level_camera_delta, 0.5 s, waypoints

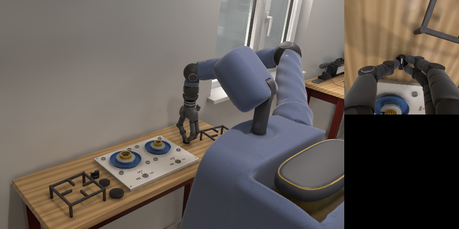R 126 854 1613, 0 100 1, 70 1 -71, 12, tips 0 -17 176, 15 18 178, -15 18 178. Base. Camera 871, 2 41 91, 100 -6 0

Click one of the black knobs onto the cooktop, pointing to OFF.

R493441463500463500488t500515493i500488495m500486495 B500500500
